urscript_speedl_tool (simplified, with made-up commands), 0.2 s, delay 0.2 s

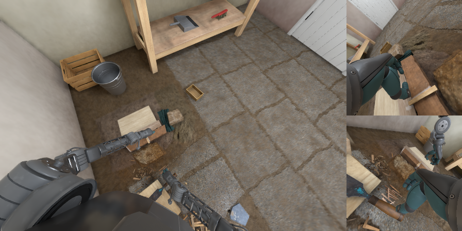R -38 1001 -121, 5 100 -5, -70 7 71, 58, tips 15 11 125, 21 83 126, 4 83 125, -12 84 122. L -211 1019 214, -8 99 15, -86 1 -50, 15, tips 17 -25 106, 17 -68 108, 6 -43 75, -10 -40 66. Base. Camera 1155, 0 93 36, 100 0 0

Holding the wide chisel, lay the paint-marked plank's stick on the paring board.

right: speedl(in_tool([0.001, -0.003, 0.001, 0.00, 0.00, 0.00]), a=5)
right: rq_move(108)
right: set_thumb([0.000, 0.011, 0.000])
right: set_index([0.000, -0.009, -0.001])
right: set_middle([0.000, -0.010, 0.000])
right: set_ring([0.000, -0.009, 0.000])
left: speedl(in_tool([0.000, 0.000, 0.000, 0.00, 0.00, 0.00]), a=5)
left: rq_move(213)
left: set_thumb([0.000, 0.000, 0.000])
left: set_index([0.000, 0.000, 0.000])
left: set_middle([0.000, 0.000, 0.000])
left: set_ring([0.000, 0.000, 0.000])
set_base([0.000, 0.000, 0.00])
